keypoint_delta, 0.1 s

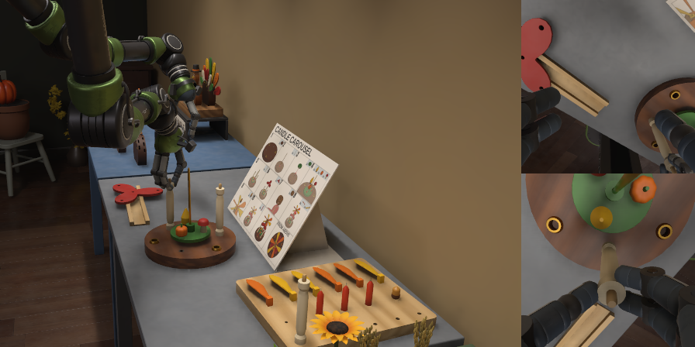R -218 523 1459, -1 100 -1, -52 -1 -85, 11, tips 0 -15 143, 12 14 145, -12 14 145. L -221 436 1674, -6 99 -12, 79 -3 -61, 75, tips 0 47 145, 12 -46 147, -12 -45 147. Base. Camera 685, 1 32 95, 100 -3 0

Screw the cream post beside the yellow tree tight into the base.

R502499501501499481499500516t500519491i500484494m500482493 L500500500503500497496500503t500501500 B500500500
